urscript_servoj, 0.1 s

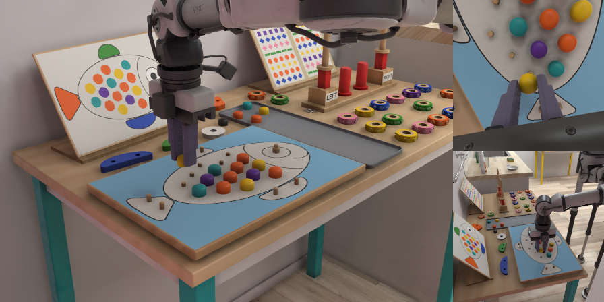R joints -72 101 101 111 83 76 73, 685 141 842, 0 0 -100, -94 34 0, 23. Torso joints 604. Base. Camera 254 837 1200, 41 -82 -40, -89 -45 -1
servoj([-1.2514, 1.7612, 1.7562, 1.9334, 1.4529, 1.3274, 1.2701])
rq_move(202)
set_torso([0.604])
set_base([0.000, 0.000, 0.0000])

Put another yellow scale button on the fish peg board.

servoj([-1.2551, 1.7636, 1.7590, 1.9325, 1.4606, 1.3257, 1.2733])
rq_move(255)
set_base([0.000, 0.000, -0.0001])
